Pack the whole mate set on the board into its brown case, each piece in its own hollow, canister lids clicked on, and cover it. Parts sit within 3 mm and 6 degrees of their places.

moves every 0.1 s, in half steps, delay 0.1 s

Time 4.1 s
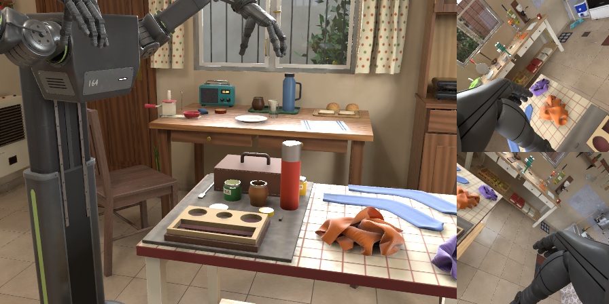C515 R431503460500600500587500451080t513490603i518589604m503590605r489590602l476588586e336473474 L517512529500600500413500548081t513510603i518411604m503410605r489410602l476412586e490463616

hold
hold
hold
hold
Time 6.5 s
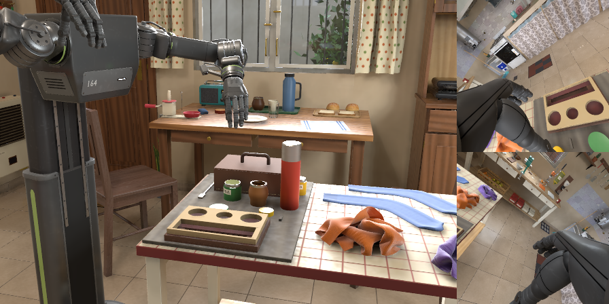C515 R431504460500600500587500451080t513490603i518589604m503590605r489590602l476588586e336474474 L499558551500600500489500599081t513510603i518411604m503410605r489410602l476412586e498520649

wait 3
L498498504
hold
hold
L497498503
hold
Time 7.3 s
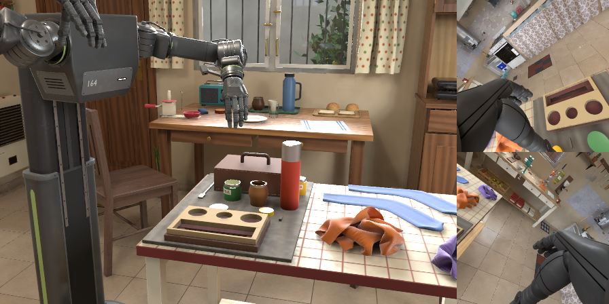C515 R431504460500600500587500451080t513490603i518589604m503590605r489590602l476588586e336474474 L499558551500600500489500599081t513510603i518411604m503410605r489410602l476412586e498520649

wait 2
L492536506500496500500t500497501i500504501m500504500r500504500l500503502
L488574510500490500500t500496501i500505501m500505500r500505500
L480616517500480500500t500495501i500505501m500505500r500505500l500503502
L476636517500472500500t500495500i500505500m500505500r500505500l500504502
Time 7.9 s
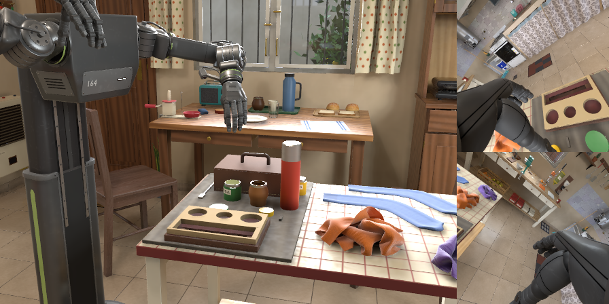C515 R431504460500600500587500451080t513490603i518589604m503590605r489590602l476588586e336474474 L498566552500600500486500599080t513507604i518416605m503414605r490414602l476415587e497525650

L471650518500464500500t500495501i500502500m500501500r500504500
L470652517500460500500t500483502i500508501m500504500
L471652516499458498500t500497500i500501500m500501500
L473648514499460498500t500489500i500506500m500504500
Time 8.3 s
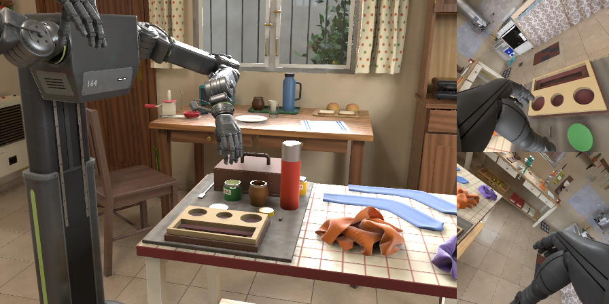C515 R431504460500600500587500451080t513490603i518589604m503590605r489590602l476588586e336474474 L494591555499600500465500594063t513496606i518422606m503418605r490419602l476418589e491539651

L479632512500468497500t500507498i500497499m500501500e461574488
L484606508502478499500t500507499
L491566505m500499500
hold
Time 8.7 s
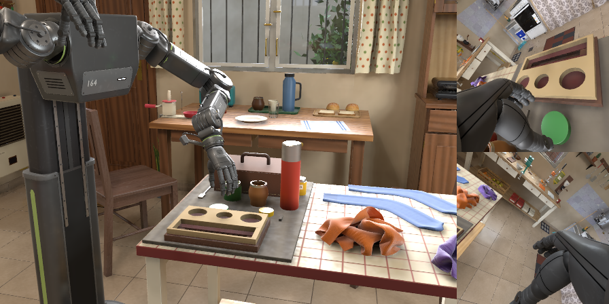C515 R431504460500600500587500451080t513490603i518589604m503590605r489590602l476588586e336474473 L490612556500600500449499586067t513500605i518420605m503420605r490419602l476418589e486549649

hold
hold
hold
L503518500
L504538499
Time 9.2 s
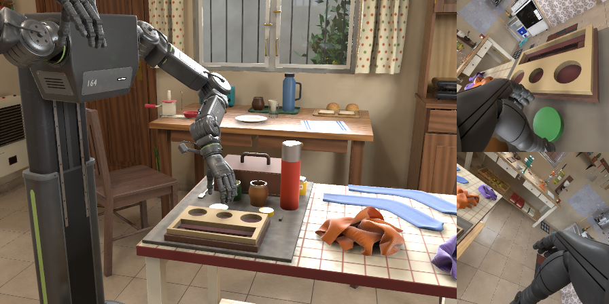C515 R431504460500600500587500451080t513490603i518589604m503590605r489590602l476588586e336474473 L490615556500600501449499586070t513502605i518420605m503419605r490419602l476418589e485550649

L503548500
L500546500
L498530501
hold
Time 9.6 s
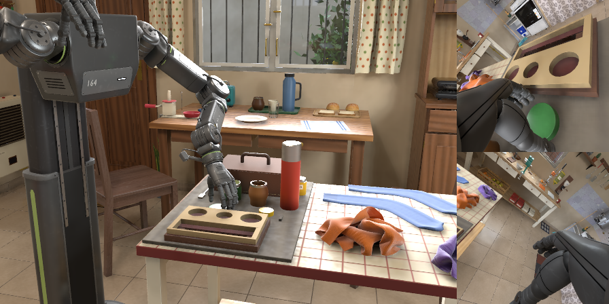C515 R431504460500600500587500451080t513490603i518589604m503590605r489590602l476588586e336474473 L491623556500600501449499586070t513502605i518420605m503419605r490419602l476418589e483553647

hold
hold
Lt500497500i500504500m500503500r500503500
Lt500492500i500509500m500508500r500508500l501505502
Lt500496500i500501500m500501500r500507500l501506503
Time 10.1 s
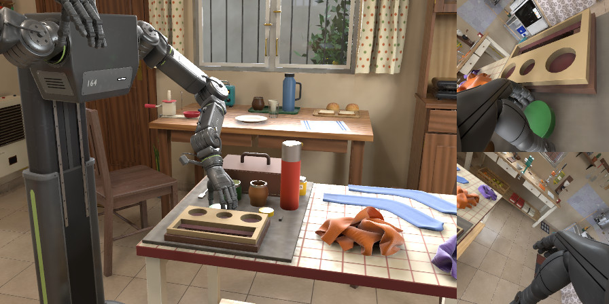C515 R431504460500600500587500451080t513490603i518589604m503590605r489590602l476588586e336474473 L491624556500600501449499586066t513500605i518422605m503421605r490420602l476418589e483554647

Lt500488500i500506500m500503500r500507500l500508502
Lt500499500i500503500m500502500r500502500l500503501
Lt500496500i500505500m500505500r500504500l500504500
Lt500502500i500500501m500505500l500501499
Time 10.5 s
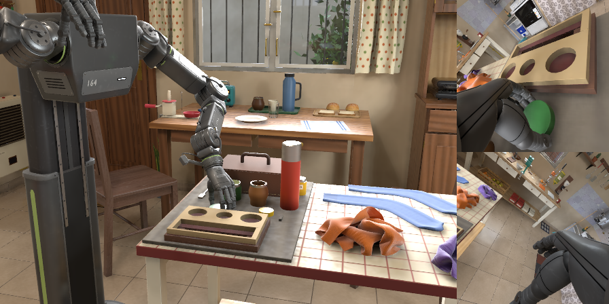C515 R431504460500600500587500451080t513490603i518589604m503590605r489590602l476588586e336474473 L491624556500600501449499586055t513493605i518427605m504426605r490428602l477428592e483554647

Lt500496500i500503500m500501500r500504500l499502499
Lt501480498i500511500m500504500
Lt502465492i500519497m500507498
L500496503t503462489i499521496m500510498
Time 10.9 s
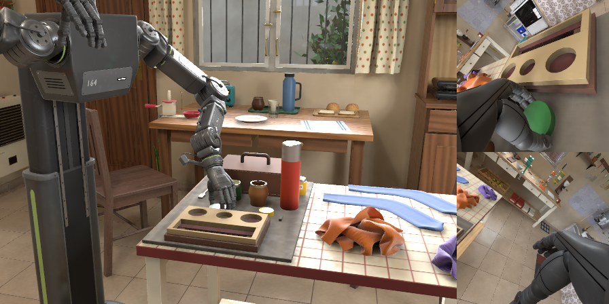C515 R431504460500600500587500451080t513490603i518589604m503590605r489590602l476588586e336474473 L491624556500600501449499586051t513491605i518428606m503427605r490432602l477431592e483554647

L502478506t502469492i499519497
L507456512t502474494i499518498m500510499r500504500l500503500
L517428530t501482497i499515499m501508499r500503500
L527412555t501487498i499511499m501506499r500502500
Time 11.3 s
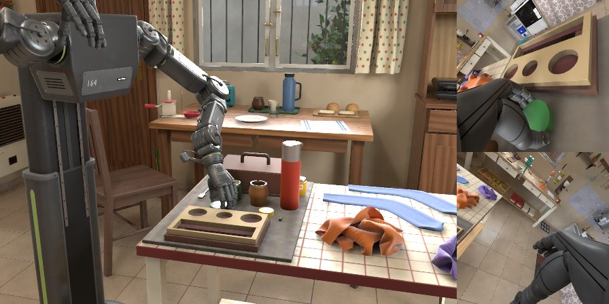C515 R431504460500600500587500451080t513490603i518589604m503590605r489590602l476588586e336474473 L492619557500600501449499586049t513489605i518428605m503427605r489432602l476432592e485550650

L535414580t500491499i499509500m500505500
L537430596t500493500i500507500m500504500e500414588
L535456603498498501500t500494500i500506500m500503500e489420587
L533482600t500491500i500506500r500501500
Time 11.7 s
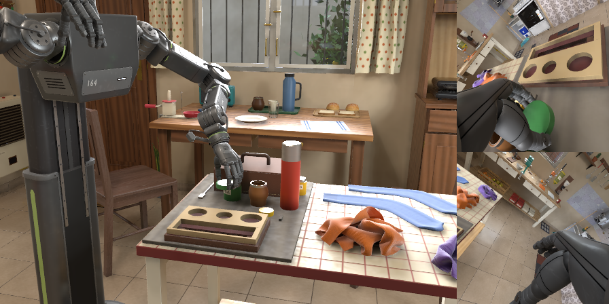C515 R431504460500600500587500451080t513490603i518589604m503590605r489590602l476588586e336474473 L497606570500600500449500586051t513492605i518429605m503428605r489433602l476433592e485537664

L523510575500500500500t500486499i499508500m500504500r500502500
L515526547t501480497i499511499m500506499
L507524521t501479497i499512499r500503500
L502514509
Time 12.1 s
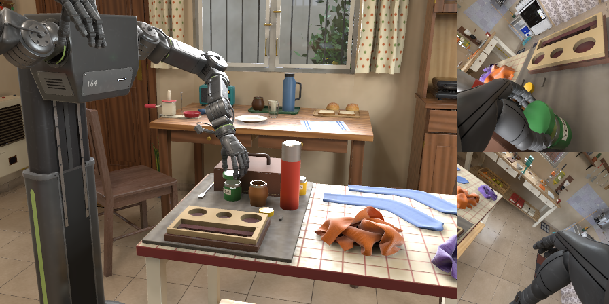C515 R431504460500600500587500451080t513490603i518589604m503590605r489590602l476588586e336474474 L501607582500600500448500586050t513491605i517429606m503428605r489434602l476433592e482532670

Lt501482498i500511499m501506499
Lt500484498i500510499m501505499
Lt500485498
Lt500486499i499509500
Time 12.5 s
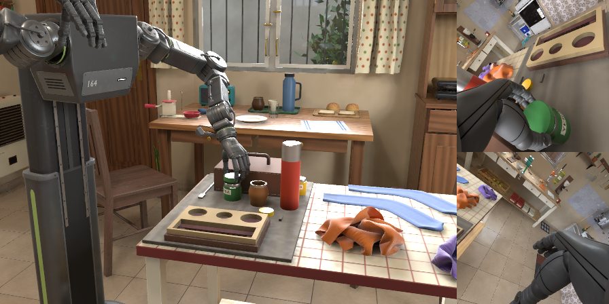C515 R431504460500600500587500451080t513490603i518589604m503590605r489590602l476588586e336474474 L501608582500600500448500586050t513492605i518429605m503428605r489434602l476433592e482533670

Lt500487499i499508500m500504500
L497502500503500500500
L497506500506500501500t500485498
L497512500t500482498i500510499m501505499
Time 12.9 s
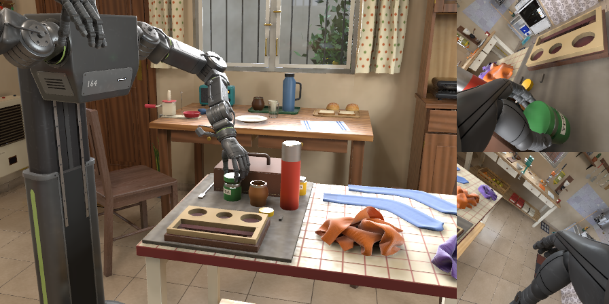C515 R431504460500600500587500451080t513490603i518589604m503590605r489590602l476588586e336474474 L501609582500600501448499586051t513492605i517429606m503428605r489435602l476433592e482533670

L498516501
L498520501500500500500t500483498
L498516501t500484498
L498510501t500485498i499509499
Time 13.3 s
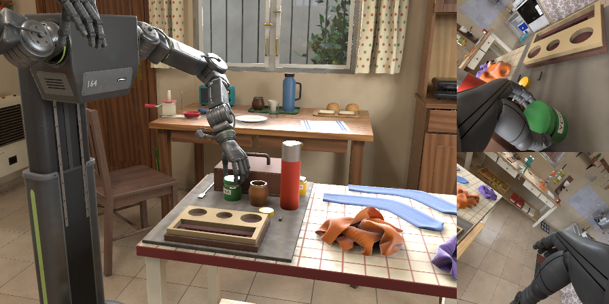C515 R431504460500600500587500451080t513490603i518589604m503590605r489590602l476588586e336474474 L501611582500600503448498586050t513492604i518430605m504428605r489435602l476433592e482535669

Lt500486499i499508500m500504500
Lt500487499
Li500507500
Li500508499
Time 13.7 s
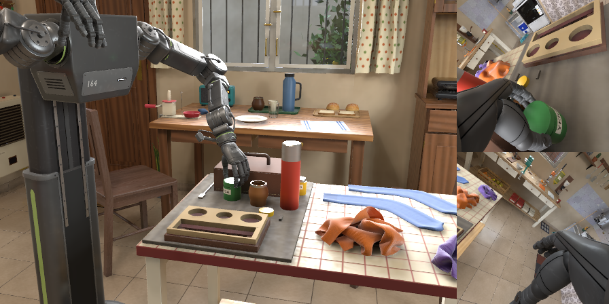C515 R431504460500600500587500451080t513490603i518589604m503590605r489590602l476588586e336474474 L501612582500600502448498586051t513492604i518429606m503428605r489435602l476433592e482535669

Lt500481498i500511499m500505499
Lt502468493i499517497m500509498r501504499
L498502501t503459488i499523496m500512498r501505499
L498506501t503459487
L498510501t503459487i499524496m501513498r501506499l500501500
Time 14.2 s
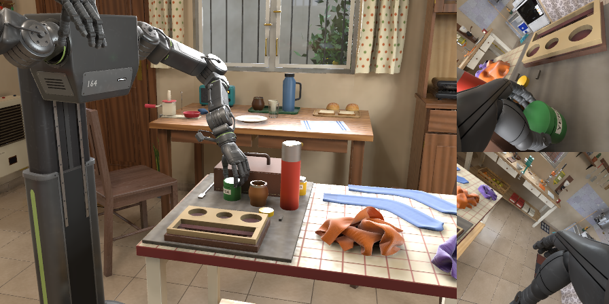C515 R431504460500600500587500451080t513490603i518589604m503590605r489590602l476588586e336474474 L501613582500600502448498586049t513491604i518430605m503429605r489435602l476433592e482535669

L498516501
L498520501i499524495
L498522501
L498524501
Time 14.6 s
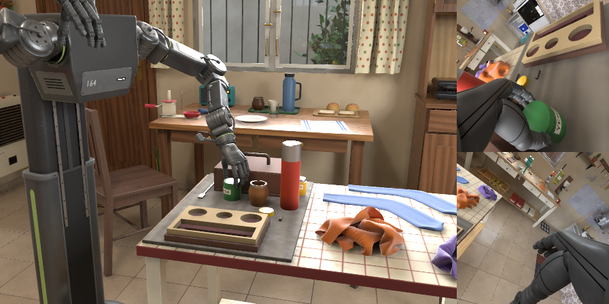C515 R430504460500600500587500451080t513490603i518589604m503590605r489590602l476588586e336474473 L501613582500600502449499586049t513491605i518431605m503429605r489435602l476434592e482536668

L500522503
hold
L500514503
L500506503
L500498503
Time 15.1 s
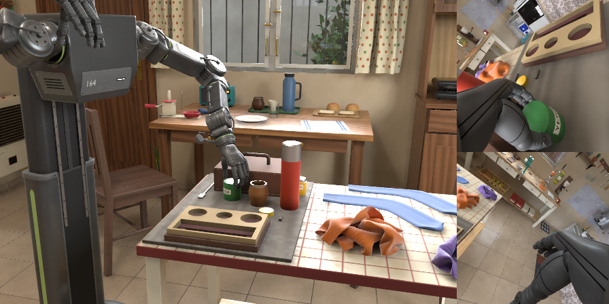C515 R430504460500600500587500451080t513490603i518589604m503590605r489590602l476588586e336474473 L501614582501600502448499586049t513492605i518431605m503430605r490436602l476434592e482536668

L500490503
L500484503
L498478504
L497478503
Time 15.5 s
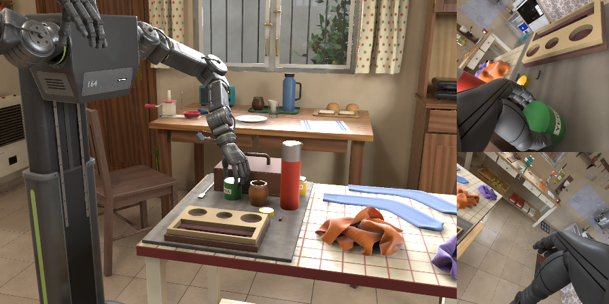C515 R431504460500600500587500451080t513490603i518589604m503590605r489590602l476588586e336474474 L501612582500600502448498586049t513491605i518431605m503430605r490435602l476434592e482535669

L498482501
hold
L500494500
hold
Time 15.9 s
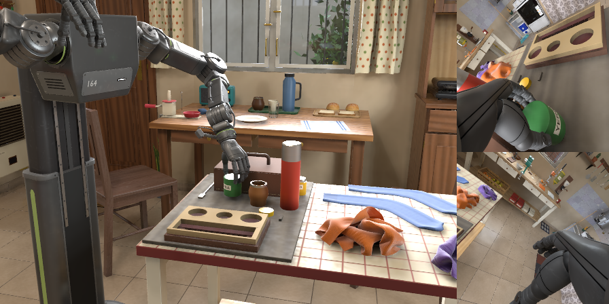C515 R431504460500600500587500451080t513490603i518589604m503590605r489590602l476588586e336474474 L501610582500600502449498586049t513491605i518431605m503430605r490435602l476434592e482534669

hold
hold
L497466500
L499430496
L504398483
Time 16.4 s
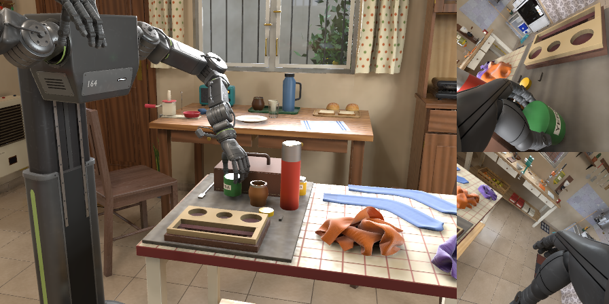C515 R431504460500600500587500451080t513490603i518589604m503590605r489590602l476588586e336474474 L501607582500600502448498586049t513491605i518431605m503430605r490435602l476434592e482532670

L507386468
L514396445e531480469
L519414422e542496444
L526448399e551516414
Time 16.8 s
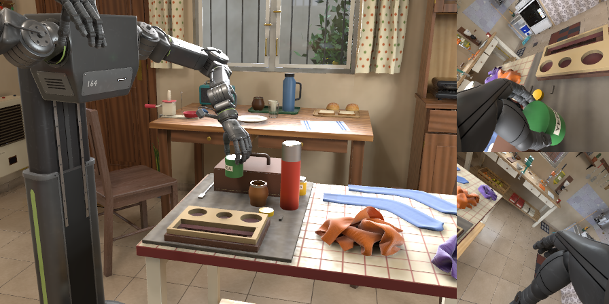C515 R431504460500600500587500451080t513490603i518589604m503590605r489590602l476588586e336474473 L503589576500600502448498586049t513491605i518431605m503430605r490435602l476434592e487528667

L530480379497500500500e550534391
L530510369e545544375
L526530365
L518542364
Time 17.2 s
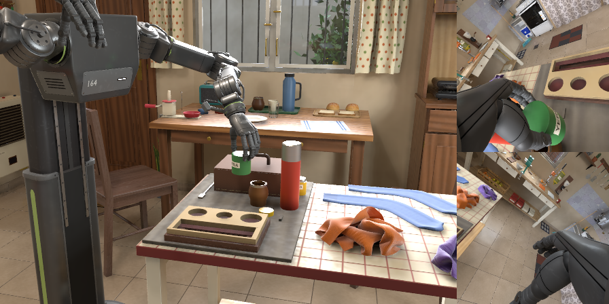C515 R431504460500600500587500451080t513490603i518589604m503590605r489590602l476588586e336474474 L509586555499600502449498586049t513491605i518431605m503430605r490435602l476434592e495534647

L512548366
L508552377496500498500
L506558394495500497500
L504560427
